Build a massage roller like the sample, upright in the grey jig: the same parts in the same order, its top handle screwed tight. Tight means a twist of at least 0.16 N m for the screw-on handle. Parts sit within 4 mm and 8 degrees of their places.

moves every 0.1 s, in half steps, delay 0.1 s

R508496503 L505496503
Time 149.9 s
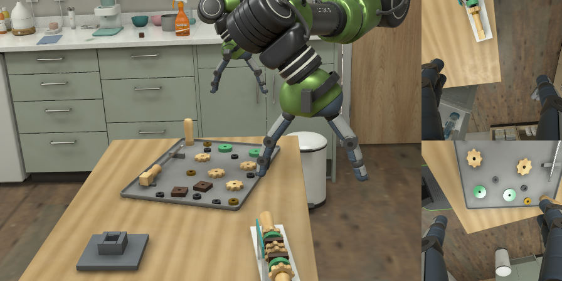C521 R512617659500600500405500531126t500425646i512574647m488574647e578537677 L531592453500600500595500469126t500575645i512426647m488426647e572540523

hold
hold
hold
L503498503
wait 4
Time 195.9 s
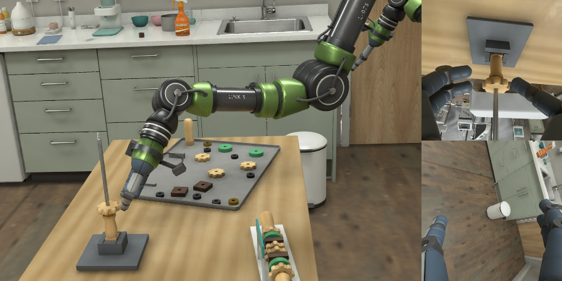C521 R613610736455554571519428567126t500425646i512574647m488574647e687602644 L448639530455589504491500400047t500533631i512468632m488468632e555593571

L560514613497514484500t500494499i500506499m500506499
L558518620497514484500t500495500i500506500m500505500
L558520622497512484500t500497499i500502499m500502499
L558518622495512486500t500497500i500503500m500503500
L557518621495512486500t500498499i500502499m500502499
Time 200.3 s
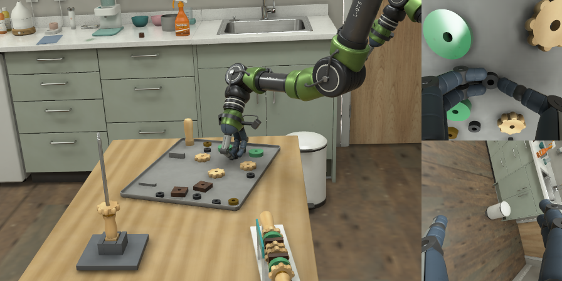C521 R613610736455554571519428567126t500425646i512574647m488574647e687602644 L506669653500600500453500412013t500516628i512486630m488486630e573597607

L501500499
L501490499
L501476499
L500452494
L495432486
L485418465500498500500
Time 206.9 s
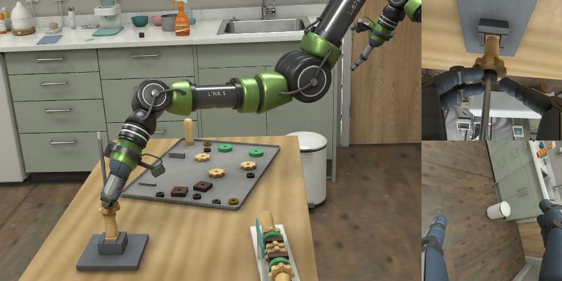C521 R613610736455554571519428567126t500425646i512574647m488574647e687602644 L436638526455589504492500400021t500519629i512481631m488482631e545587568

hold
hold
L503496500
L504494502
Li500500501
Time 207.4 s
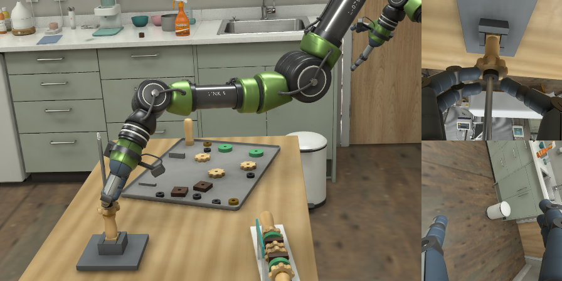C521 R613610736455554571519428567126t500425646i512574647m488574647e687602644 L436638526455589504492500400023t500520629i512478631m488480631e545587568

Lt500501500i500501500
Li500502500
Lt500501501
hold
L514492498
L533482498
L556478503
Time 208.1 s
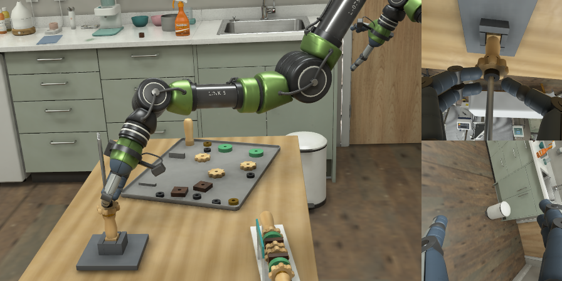C521 R613610736455554571519428567126t500425646i512574647m488574647e687602644 L436637526455589504492500400024t500521630i512480631m488480631e545587568

L580482515
L587494538500504497500t500508500i500492500m500492500
L583504566498510491500t500513501i500487501m500487501
L571512589495516488500
L565516603495518488500
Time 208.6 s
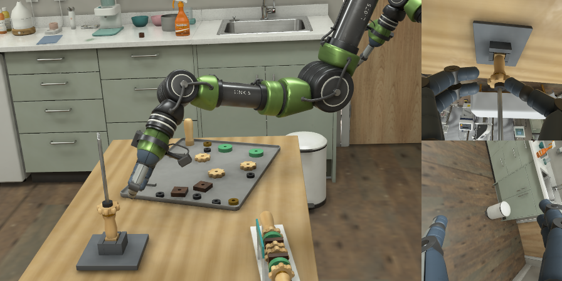C521 R613610736455554571519428567126t500425646i512574647m488574647e687602644 L451635532456590504489500401037t500528630i512473631m488474631e559595573

L563520607497518487500
L563518607497516487500
L563518607495516488500m500499500
L564518609495516488500
L563518610495516488500
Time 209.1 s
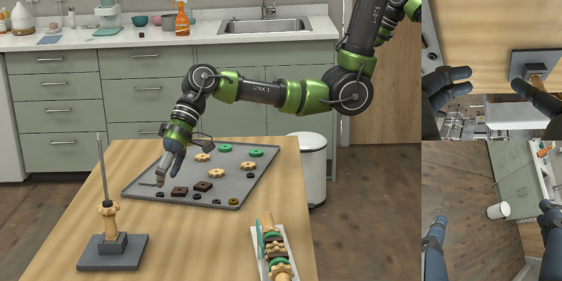C521 R613610736455554571519428567126t500425646i512574647m488574647e687602644 L465639555465594505477497403049t500534631i512467632m488468632e573600581

L563518610498516489500
L562518608498516489500
L562518608497516487500
L563518607497516487500
L562520608497516487500
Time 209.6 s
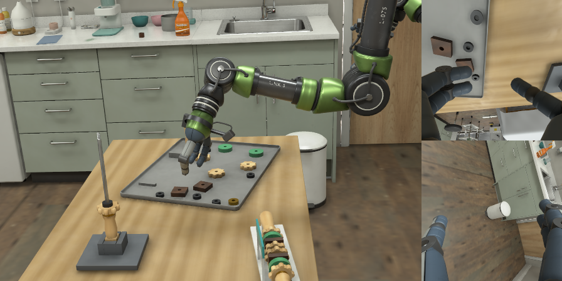C521 R613610736455554571519428567126t500425646i512574647m488574647e687602644 L479644580474597505465496406050t500534631i512467632m488467632e585602585

L564520609497518487500
L562518608498518489500
L563518610498516489500
L562518608497516487500
L562520608497516487500
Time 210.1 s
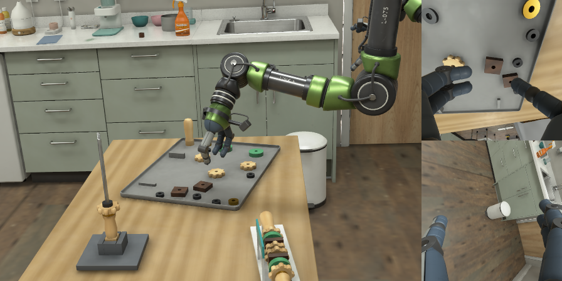C521 R613610736455554571519428567126t500425646i512574647m488574647e687602644 L494649606485599504452496412050t500534631i512467632m488467632e590603586

L562520608497516487500
L562520608497516487500
L561518611497518487500
L562520608497518487500
L560522607497518487500
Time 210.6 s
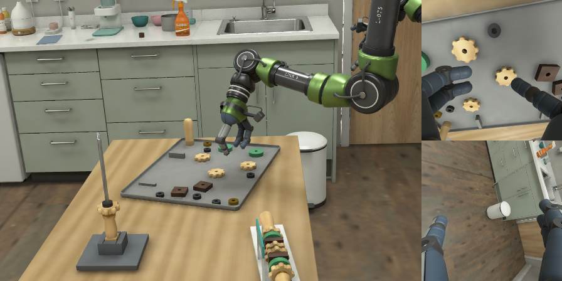C521 R613610736455554571519428567126t500425646i512574647m488574647e687602644 L507653628493600502442497418050t500534631i512467632m488467632e589603589

L558524604498514489500
L559528603
L553528592
L543526572
L528518547
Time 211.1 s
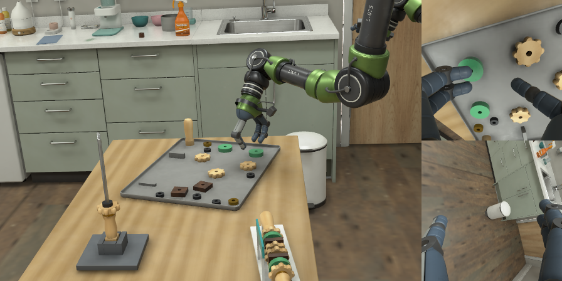C521 R613610736455554571519428567126t500425646i512574647m488574647e687602644 L519659651500600499435499424050t500534631i512467632m488467632e585601597

hold
hold
hold
hold
hold
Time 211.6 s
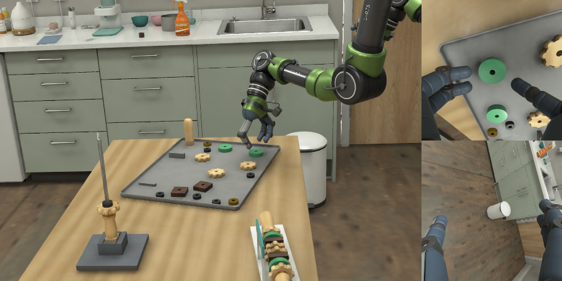C521 R613610736455554571519428567126t500425646i512574647m488574647e687602643 L523661657500600500435500424050t500534631i512467632m488467632e584601600

hold
L500500497
hold
L500500497
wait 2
L501504499500496500500
L501510499500490500500
L500518497500488500500
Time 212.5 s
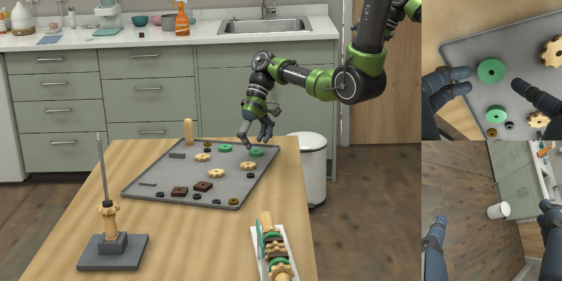C521 R613610736455554571519428567126t500425646i512574647m488574647e687602644 L523661657500600500436500424050t500534631i512467632m488467632e584601600

L499526499
L500530497500496500500
L501528499t500496499i500504499m500504499
L501522499t500495499i500505499m500505499
L500514500
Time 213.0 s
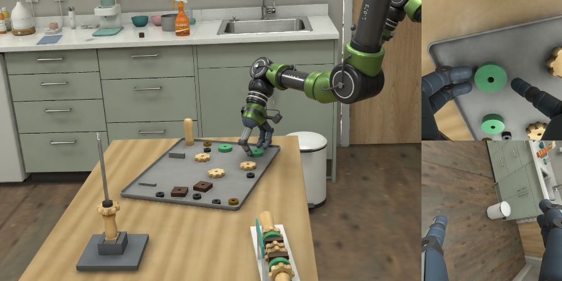C521 R613610736455554571519428567126t500425646i512574647m488574647e687602644 L523667657500600500440500420048t500533631i512468632m488468632e583601601

L501508499t500494499i500504499m500506499
Lt500495500i500506500m500505500
Lt500499500m500501500
Lt500499499i500501499m500501499
Lt500496498i500502498m500503498
Lt500493497i500504498m500505498
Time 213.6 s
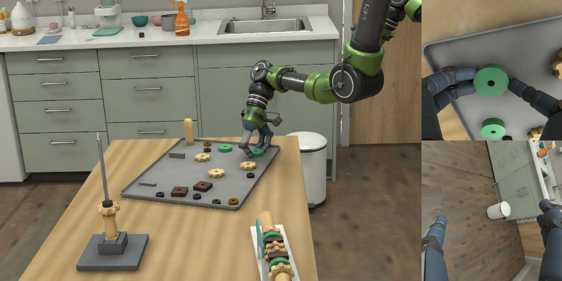C521 R613610736455554571519428567126t500425646i512574647m488574647e687602644 L523669657500600500440500420038t500528629i512473631m488473631e583600601

hold
L501500499
L501488499
L500472497
L498446491
L491428484500498500500
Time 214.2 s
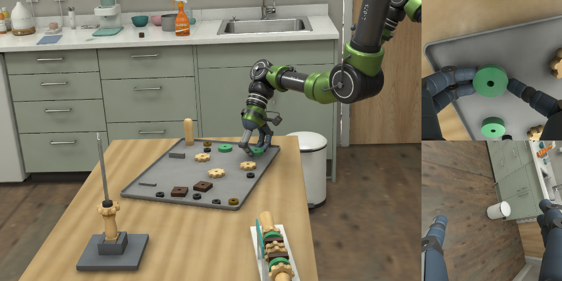C521 R613610736455554571519428567126t500425646i512574647m488574647e687602644 L523667657500600500440500420037t500527628i512473631m488473630e583601601

L477416462500496500500
L460414437500492500500
L446422415500488500500
L439432404500484500500
L437440399499484501500
